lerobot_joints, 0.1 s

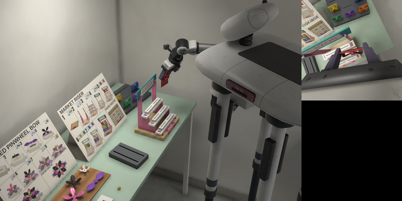R joints 73 100 -77 127 -93 73 43, 710 -26 1066, 46 11 -88, 25 -97 0, 59. Torso joints 678. Base. Camera -784 1132 2113, 69 -49 -54, -58 -81 0
{"j1.pos": 72.9, "j2.pos": 100.0, "j3.pos": -77.3, "j4.pos": 126.8, "j5.pos": -93.4, "j6.pos": 73.0, "j7.pos": 43.1, "grip.pos": 53, "t1.pos": 677.5, "forward.pos": 0.0, "left.pos": 0.0, "turn_left.pos": 0.0}

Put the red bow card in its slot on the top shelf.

{"j1.pos": 69.9, "j2.pos": 99.6, "j3.pos": -78.0, "j4.pos": 130.7, "j5.pos": -93.5, "j6.pos": 72.2, "j7.pos": 43.1, "grip.pos": 45, "t1.pos": 677.5, "forward.pos": 0.3, "left.pos": -0.1, "turn_left.pos": 0.0}
